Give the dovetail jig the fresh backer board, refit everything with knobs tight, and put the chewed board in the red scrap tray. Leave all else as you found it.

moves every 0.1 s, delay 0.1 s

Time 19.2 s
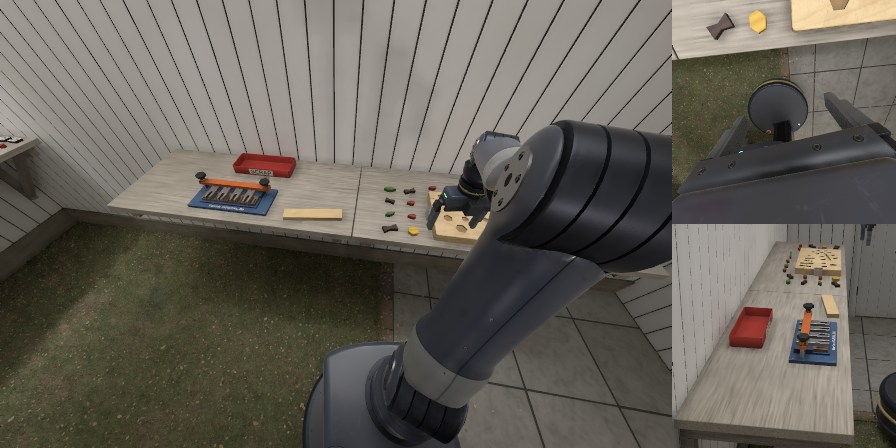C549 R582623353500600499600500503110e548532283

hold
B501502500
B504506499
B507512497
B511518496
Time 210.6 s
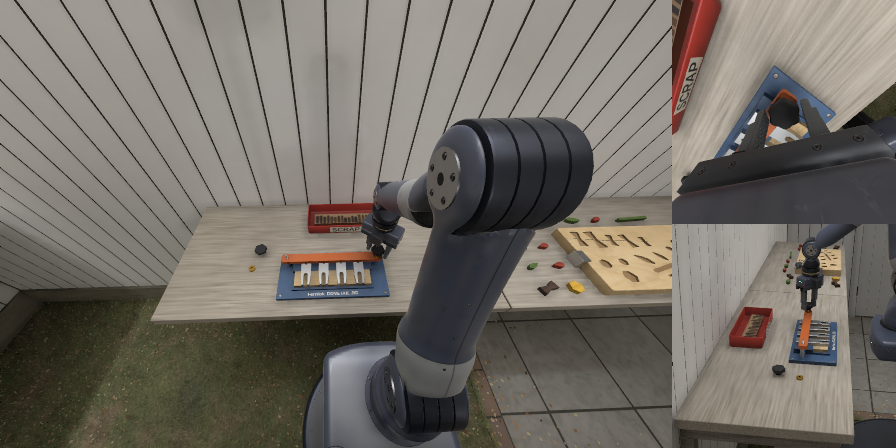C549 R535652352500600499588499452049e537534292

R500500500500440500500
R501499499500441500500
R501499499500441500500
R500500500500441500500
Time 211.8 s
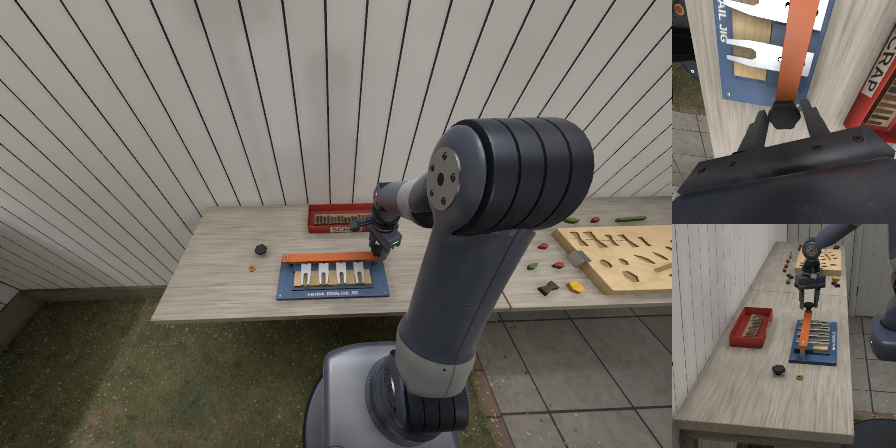C549 R535652352500600500443500582049e537534292

R501499499500444500460
R500499499500464500460
R500499500500490500460
R500500500500522500460
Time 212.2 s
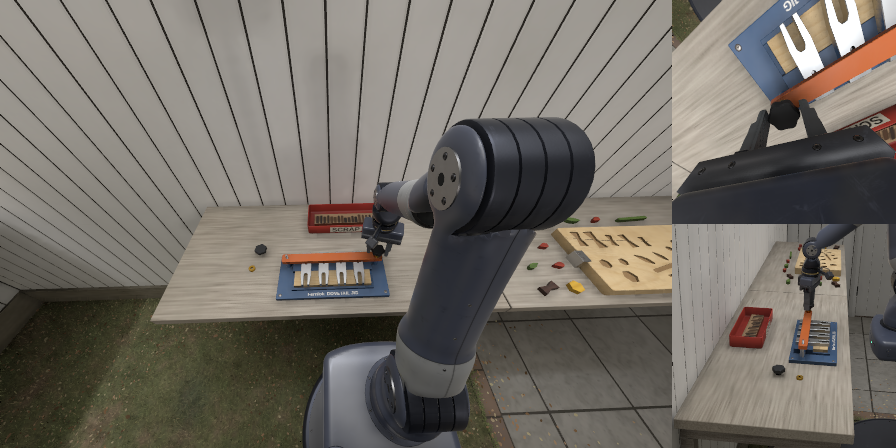C549 R535652352500600500402500522041e537534292

R500500500500547500500
R500500500500559500500
R500500500500559500500
R500500500500560500500
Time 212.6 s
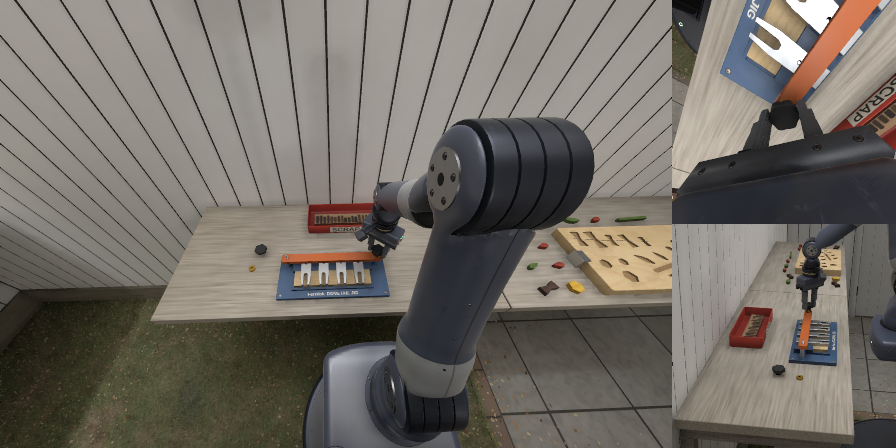C549 R535652352500600499428501570039e537534292

R501500500500559500500
R501500499500561500500
R501500499501560500500
R501500499501560500500
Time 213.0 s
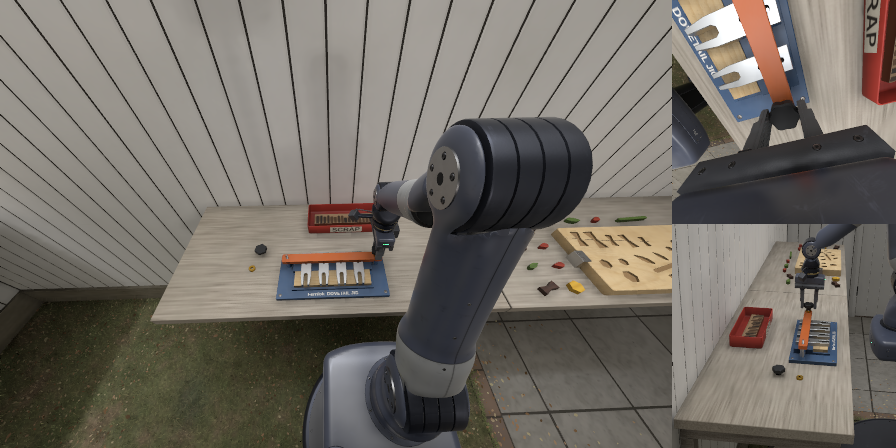C549 R535652352500600499510501599039e537534292

R501500499501561500500
R501500498501560500500
R500500498500559500500
R500500498500560500500
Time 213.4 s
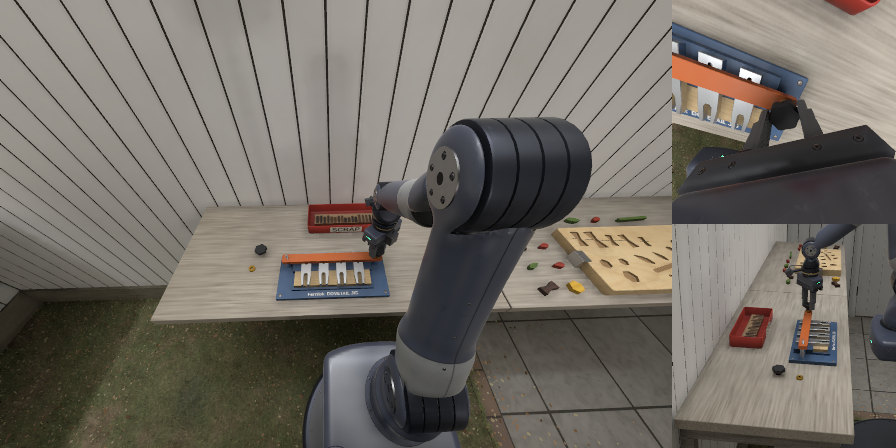C549 R535652352500600499584500555039e537534292

R500500498500560500500
R500500498500561500500
R499500497500561500500
R499500498500559500500
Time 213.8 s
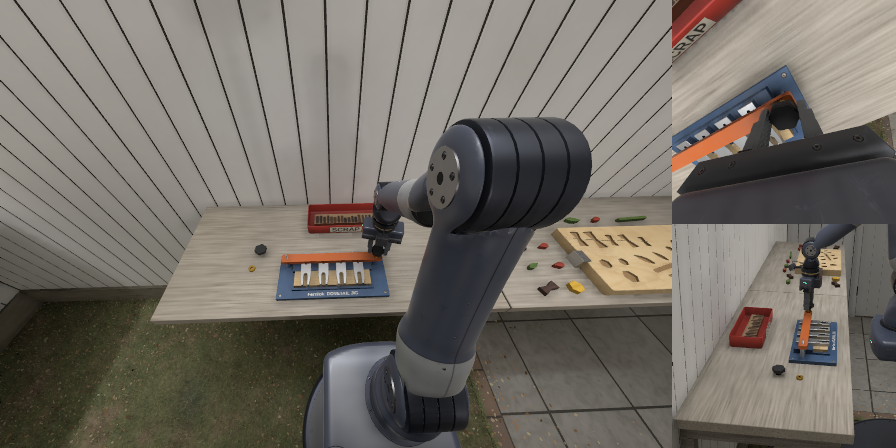C549 R535652352500600499595500468039e537534292

R499500498500560500500
R499500498500559500500
R498500498500560500500
R498500498500560500500
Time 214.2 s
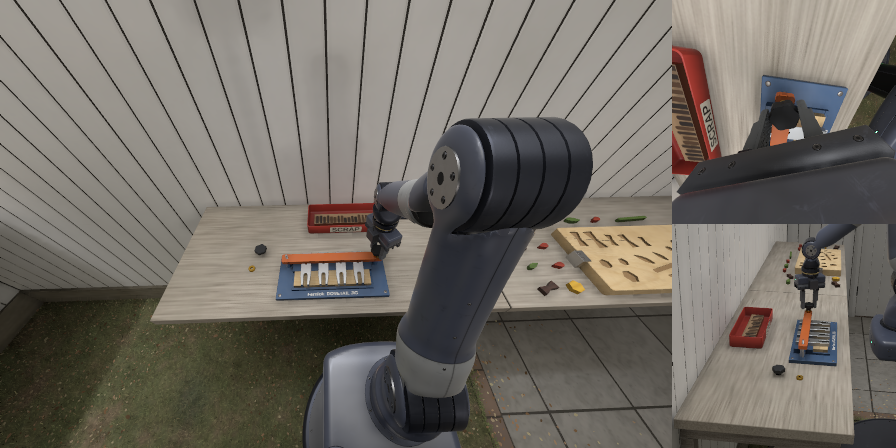C549 R535652352500600499534499406039e537534292

R498500499500560500500
R498500499500560500500
R498500499500559500500
R498500500500559500500
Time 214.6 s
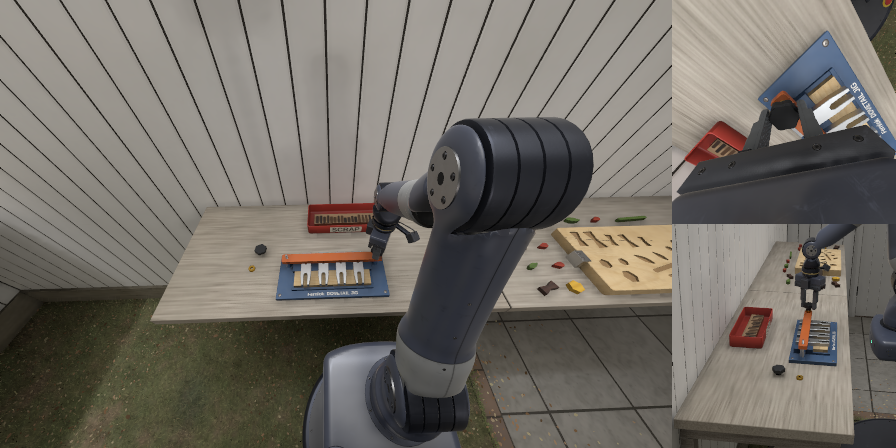C549 R535652352500600499448500415039e536534292

R498500500500555500500
R499500500500535500500
hold
hold
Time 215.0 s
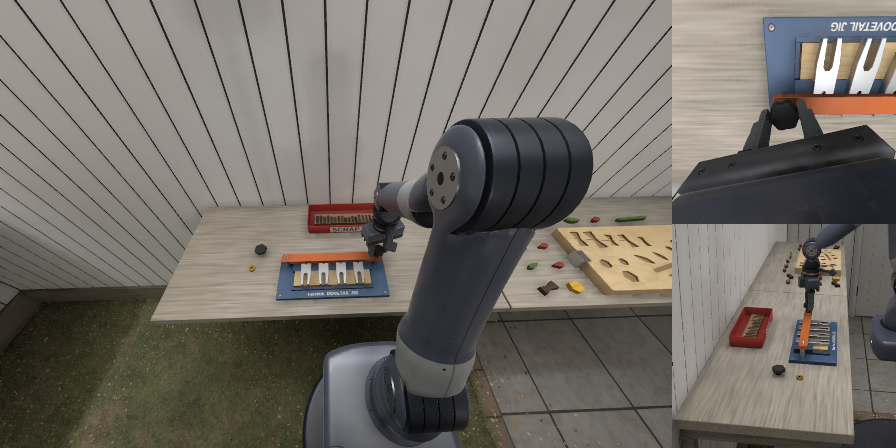C549 R535652352500600499404500472039e537534292

hold
R499500500500499500510
R499500500500494500500
R499500500500474500500
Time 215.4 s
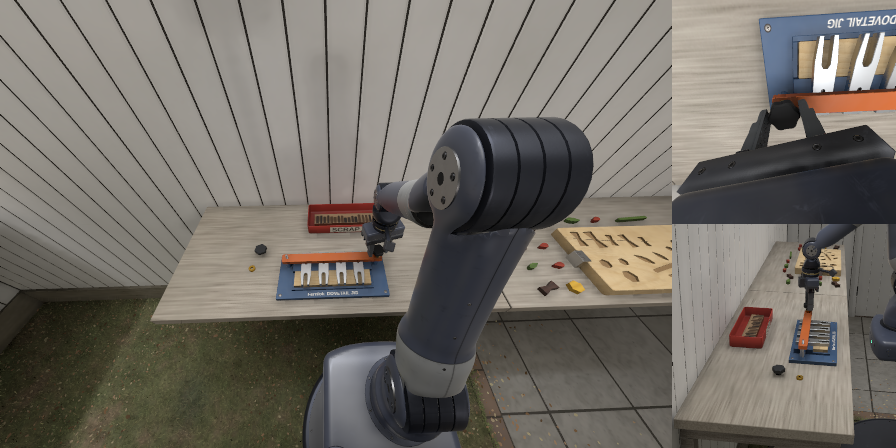C549 R535652352500600499404500473047e537534292

R500499500500452500500
R501499500500442500500
R501500499500441500500
R500500499500441500500
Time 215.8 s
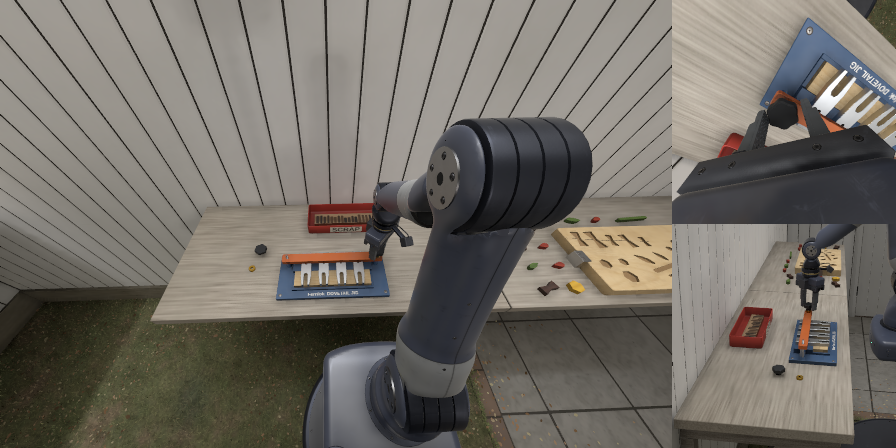C549 R535652352500600499444500417049e537534292

R500500500500440500500
R501499500500440500500
R501499499500441500500
R500500499500441500500
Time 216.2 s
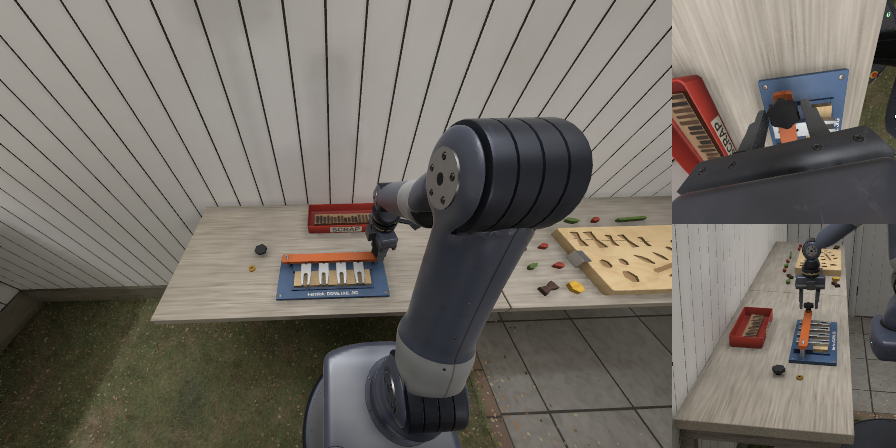C549 R535652352500600500529500404049e537534292

R500500500500441500500
R501500500500441500500
R501499499500441500500
R500499499500441499500
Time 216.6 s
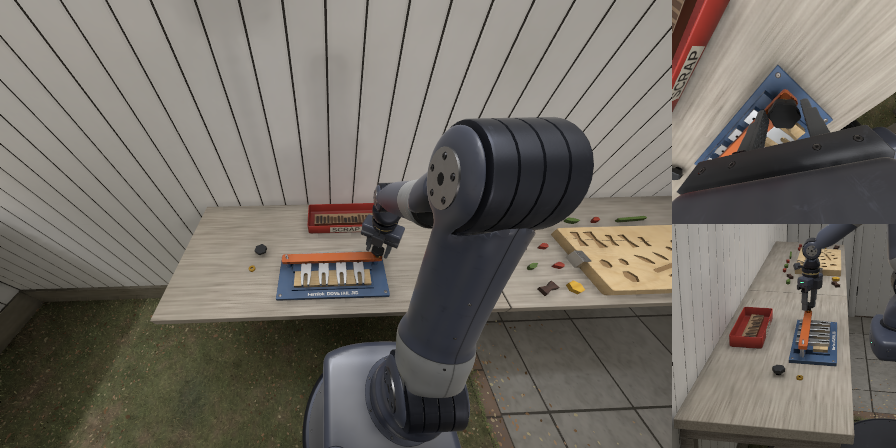C549 R535652352500600500593500463049e537534292

R500500500500442499500
R500500500499440500500
R501500500499440500500
R501500499500441500500
